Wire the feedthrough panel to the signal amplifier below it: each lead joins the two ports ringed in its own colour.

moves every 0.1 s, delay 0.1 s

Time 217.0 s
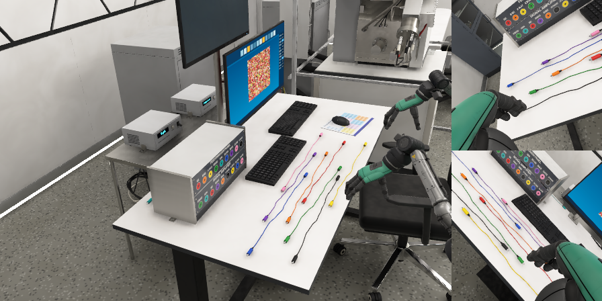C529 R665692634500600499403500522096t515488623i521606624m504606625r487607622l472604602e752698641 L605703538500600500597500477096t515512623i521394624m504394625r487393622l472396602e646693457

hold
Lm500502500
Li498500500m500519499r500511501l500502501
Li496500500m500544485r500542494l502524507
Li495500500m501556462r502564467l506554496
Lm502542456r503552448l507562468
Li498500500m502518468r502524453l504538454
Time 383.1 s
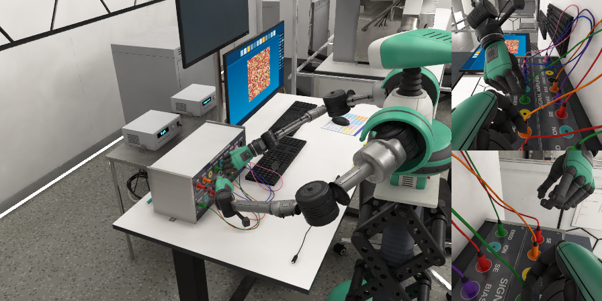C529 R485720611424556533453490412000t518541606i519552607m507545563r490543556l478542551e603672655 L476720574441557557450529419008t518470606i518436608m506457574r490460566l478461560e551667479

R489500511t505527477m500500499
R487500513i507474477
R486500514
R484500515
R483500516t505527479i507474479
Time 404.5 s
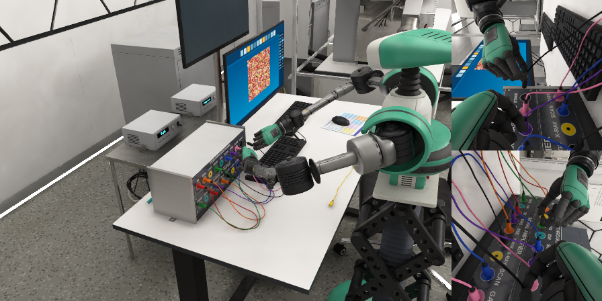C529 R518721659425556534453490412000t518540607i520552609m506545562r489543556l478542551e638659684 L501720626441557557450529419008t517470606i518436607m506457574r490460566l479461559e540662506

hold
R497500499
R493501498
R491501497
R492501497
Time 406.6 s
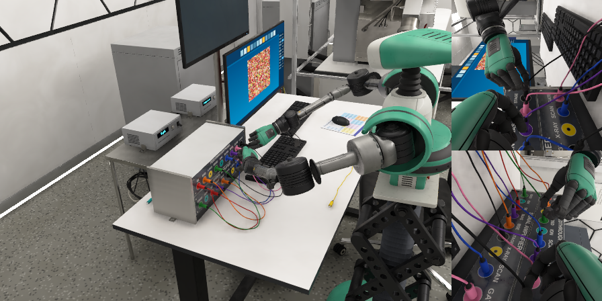C529 R513722660424556534453490412000t518541606i519552608m506545564r490542557l478542551e634661682 L502720626441557557450529419008t517470606i518436607m506457574r490460566l479461559e540663506

R494498508m500500499r500501499
R492499506m500501499l500500499
R491498506i506474477 L499501500
R490498508
R488498509
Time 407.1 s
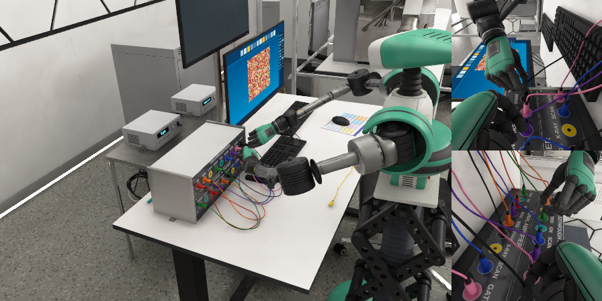C529 R512721662424556534454490412000t518542606i520552607m506545563r490543556l478542551e634661682 L502720625441557557450529419008t517470606i518436607m506457574r490460566l479461559e540663506

R487499510
R488500508
R487498511
R485498512t505527477
R483497513
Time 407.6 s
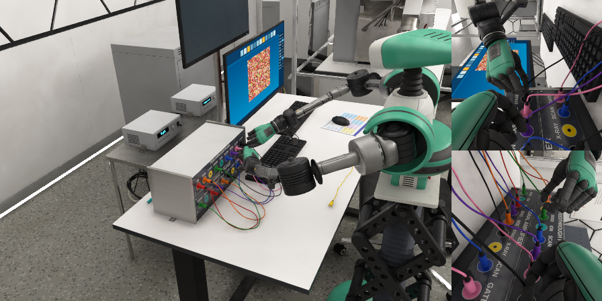C529 R511721662424556533454490412000t518542605i520552606m506545563r490543556l478542551e632661681 L503719625441556557450529419008t517470606i518436607m506457574r490460566l479461559e540663506

R482497514t505527478
R480497515i506474479
R496503502500500499500t505527479
hold
hold
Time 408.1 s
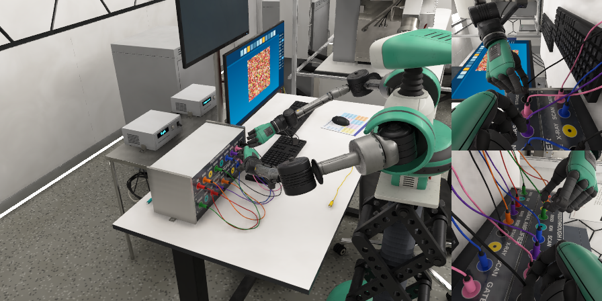C529 R511721662424556533454490412000t518543605i519553607m506545563r490543556l478542551e632661681 L502719625441557557450529419008t517470606i518436607m506457574r490460566l479461559e540663506

R494500504
Rt505526478
hold
hold
R499500500
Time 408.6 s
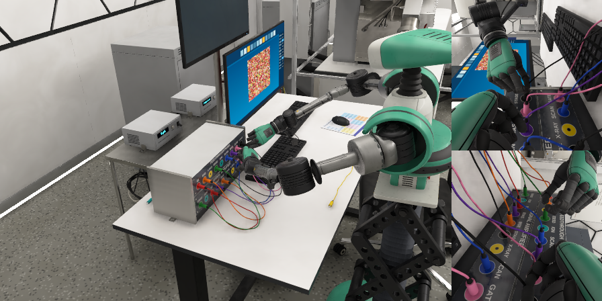C529 R511722662424557532455490411000t518543605i519553606m506545563r490543556l478542551e632661681 L502720625441557557450529419008t517470606i518436607m506457574r490460566l479461559e540663506

R503501497
R503501497t505526477i507473477
R503501497
hold
hold
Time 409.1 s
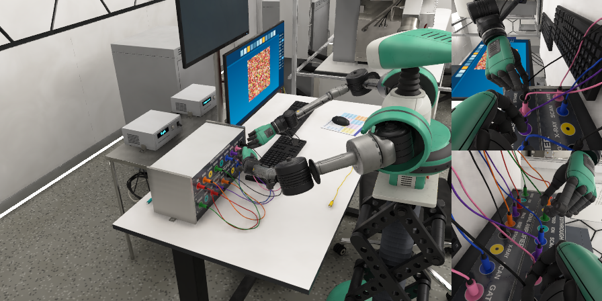C529 R512722662425557533454490412000t518543606i519553607m506545563r490543556l478542551e633660682 L501720626441557557450529419008t517470606i518436607m506457574r490460566l479461559e540663506

L507497497
Rt504519485i505480485m500500502r500499502l500499501 L515496495
Rt501503495i501496495m500500504r500499503l501499503 L522497493499498500500
R503500497t500490500i499509500m500497508r500498508l501498507 L524498493499495500500
R506500497t500487501i499512500m500499508r500498507l500499505 L526500492498493500500e536562481
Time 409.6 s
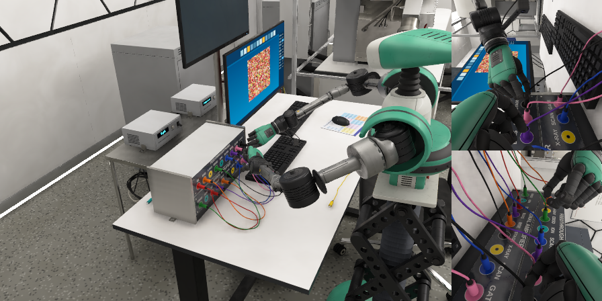C529 R512722661425557533454490412000t517541606i519553607m506545566r490542558l478540553e633660682 L508719624440557556451529418008t517470606i518436607m506457574r490460566l479461559e543669501

R511499495t500487501i498512501 L528502491498489500500e542559488
R517496496500501501500t500493501i499506501m500501503r500499503l500500502 L531502493498486500500e545555496
R526496496500503500500t500499500i500501500m500500502 L530504493497485500500e547550503
R530497497499505499500i500498500 L526503494497486500500e541539506
R520497498l501500501 L516501497
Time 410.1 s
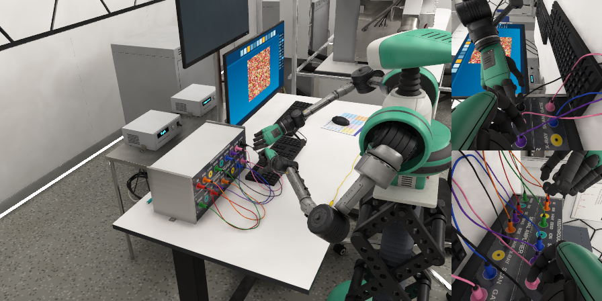C529 R521721659426557535452490413010t518529607i518565608m506544574r490540566l478539558e639659684 L522721619430560539470525408008t517470606i518436607m506457574r490460566l479461559e564698495

Rt500501500i500499500 L506500499500497501500
hold
L499501501500500500500
hold
hold
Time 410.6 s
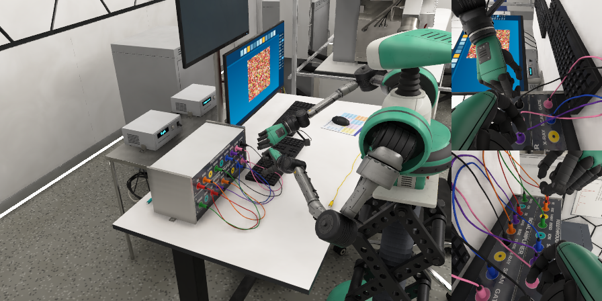C529 R524721659427558536450490414008t518530607i518564608m506543574r490540566l479539559e643657685 L525721618428560535475524406008t517470606i518436607m506457574r490460566l479461559e570704496

R501499500 L502499501
R501499500
hold
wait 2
R499500500 L499500500 B499500500
R498500501 L498500500 B498500500
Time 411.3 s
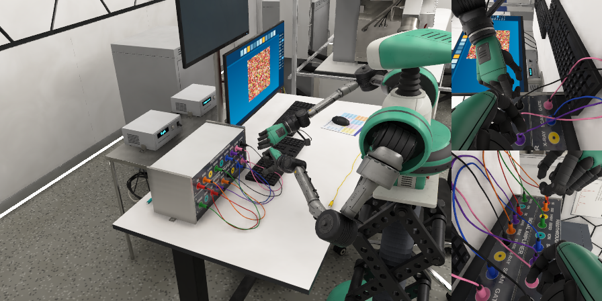C529 R524721659427558536450490414008t518530607i518564608m506543574r490540566l479539559e643657685 L525721618428560535474524406008t517470606i518436607m506457574r490460566l479461559e570704497

R497499501 L497500501 B496499500
R496499501 L495499501 B495499500
R494499501 L494499501 B493498500
R492499501 L493499501 B492498500
R491499502 L491500502 B490498500
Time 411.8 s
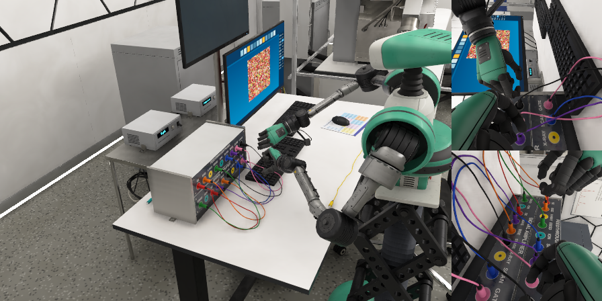C529 R524721659427558536450490414008t518530607i518564608m506543574r490540566l479539559e644657685 L525721618428560535474524406008t517470606i518436607m506457574r490460566l479461559e571703497

R490500502 L489500503 B489498500
R488499503 L488499502 B488497500
R487499502 L487499502 B487497500
R486499503 L486499503 B486497500
R486500503 L485500503 B485497500
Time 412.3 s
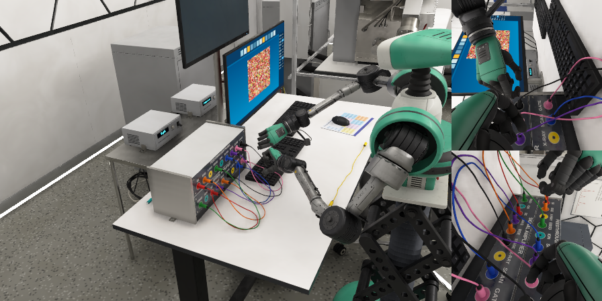C529 R524721659427558536450490414008t518530607i518564608m506543574r490540566l479539559e644657682 L525721618428560535474524406008t517470606i518436607m506457574r490460566l479461559e573701497

R485499503 L485499502 B484497500
R485500503 L485500503 B484496500
R484499503 L484500503 B484496500
R484500504 L483499504 B483496500
R483500504 L483499504 B483497500
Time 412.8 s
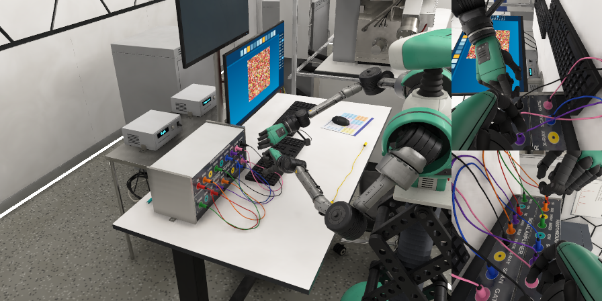C529 R524721659427558536450490414008t518530607i518564608m506543574r490540566l479539559e646658677 L525721618428560535474524406008t517470606i518436607m506457574r490460566l479461559e577698498

R484499503 L484499503 B483496500
R484498503 L484499502 B484496500
R484499503 L485500503 B484497500
R485500504 L486500504 B485497500
R486500503 L485500503 B485497500
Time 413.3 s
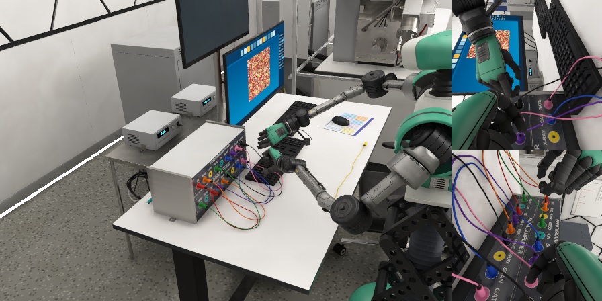C529 R524721659427558536450490414008t518530607i518564608m506543574r490540566l479539559e647660671 L525721618428560535474524406008t517470606i518436607m506457574r490460566l479461559e581694499

R487499503 L486500502 B486497500
R488500502 L488500502 B487497500
R489500502 L489499502 B489497500
R491500502 L490500502 B490498500
R492500502 L491500502 B492498500
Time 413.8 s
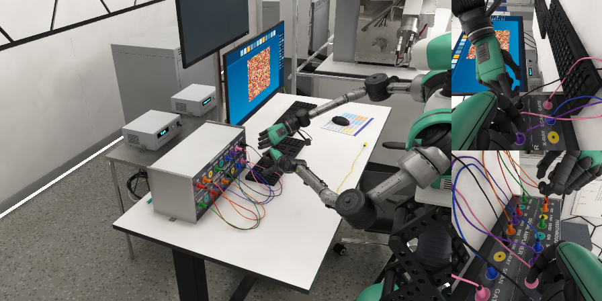C529 R524721659427558536450490414008t518530607i518564608m506543574r490540566l479539559e648661665 L525721618428560535474524406008t517470606i518436607m506457574r490460566l479461559e584690501

R493500501 L493500501 B493499500
R494500501 L494499500 B494499500
R496500501 L496499501 B496499500
R498499500 B498499500
hold
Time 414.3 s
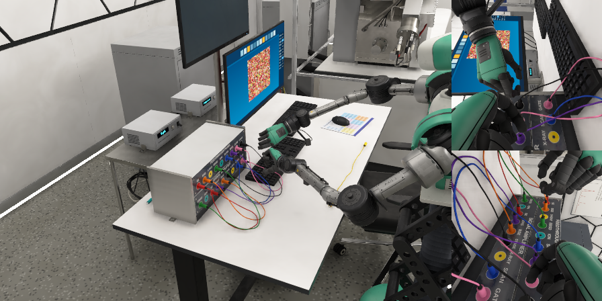C529 R525721659427558536450490414008t518530607i518564608m506543574r490540566l479539559e648662662 L525721618428560535474524406008t517470606i518436607m506457574r490460566l479461559e586687502

hold
hold
hold
hold
hold
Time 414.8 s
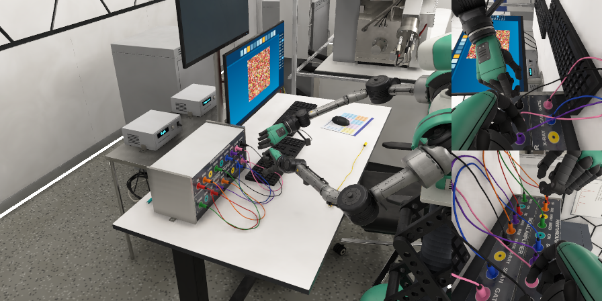C529 R524721659427558536450490414008t518530607i518564608m506543574r490540566l479539559e648662662 L525721618428560535474524406008t517470606i518436607m506457574r490460566l479461559e586687502

L500500500
hold
hold
R508497499 L508501499499498498500
R517495499 L516502498498495495500
R527495503498503501500 L524503497497493492500
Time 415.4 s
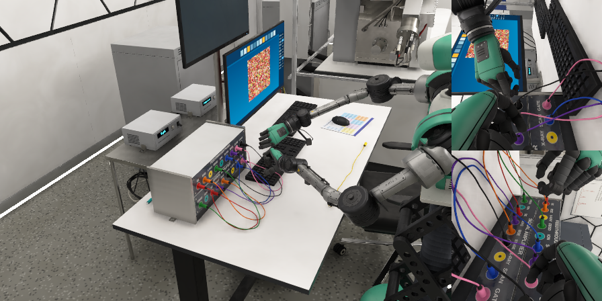C529 R526720658427558536450490414008t518530607i518564608m506543574r490540566l479539559e649661663 L527722618429562533476524406008t517470606i518436607m506457574r490460566l479461559e587688502

R535498507495506501500 L526503496496491491500
R543501513493509502500 L527504495496489490500
R548504517492512502500 L527504495497488490500
R550506520491514503500 L526504496497487491500
R550507521492515503500 L525504496497487491500
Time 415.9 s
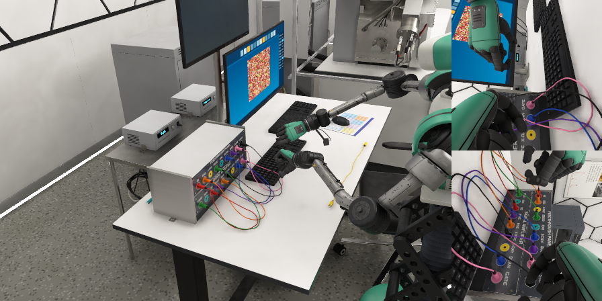C529 R547720664431560541438480424008t518530607i518564608m506543574r490540566l479539559e669662674 L541724615436575517498520402008t517470606i518436607m506457574r490460566l479461559e595698502

R550508523493516503500 L524504496498487492500
R549507523493517503500 L524504496498487493500
R549507523494518502500 L524504496498486494500
R548507522494518502500 L524504496498485494500
R548507522495518501500e535490500 L524505496498485495500
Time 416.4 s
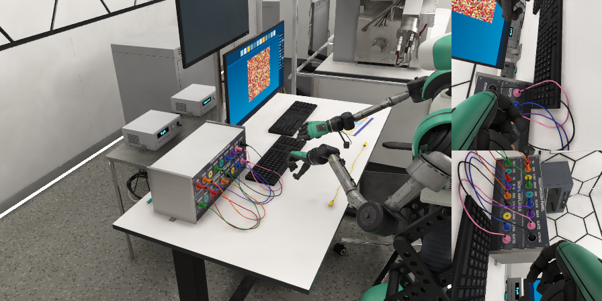C529 R574724676442563552420468450008t518530607i518564608m506543574r490540566l479539559e697669676 L554727611445583500524515404008t517470606i518436607m506457574r490460566l479461559e603705507

R548507523496518500500e529483501 L524504496498485496500
R547507523497519499500e525480501 L524504496498485498500
R547508522497519498500 L524504497498485499500
R547507522497519497500 L524505497497485499500
R547507523496519495500 L524505496496485499500
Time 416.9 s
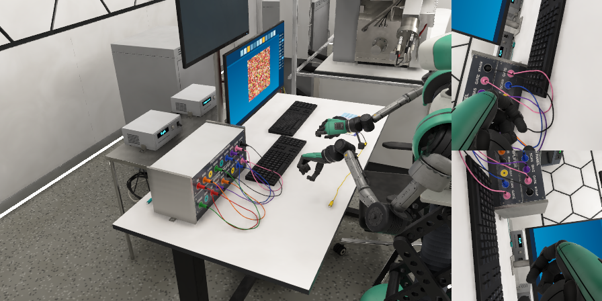C529 R600728688462567564408466481008t518530607i518564608m506543574r490540566l479539559e712661675 L566729608452586483550511414008t517470606i518436607m506457574r490460566l479461559e612710513

R547506523496518494500 L524504496496484500500
R547506523496518493500 L524504496496485501500
R547506523496518492500 L524505496495485502500
R546507522496517491500 L524506496494486502500
R546508522495516491500 L524508496493486502500e510500519
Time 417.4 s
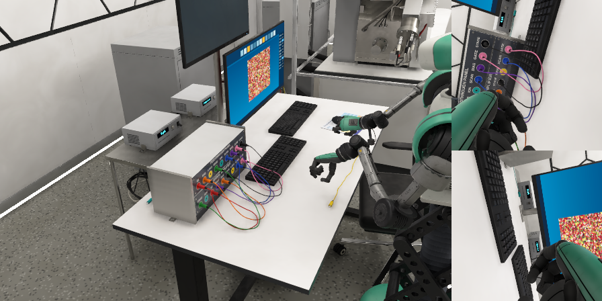C529 R625731700492575566404477514008t518530607i518564608m506543574r490540566l479539559e720649675 L579732605459584464572506430008t517470606i518436607m506457574r490460566l479461559e621712521

R546509523494516491500 L524510496493486502500e505497518
R545512523494515491500 L522513497492486502500e501495519
R542515521495513491500 L521515497492487502500e500493519
R534519516495511492500 L517519497492489502500e499494516
R526520513496509494500 L512520498494492502500e498494513
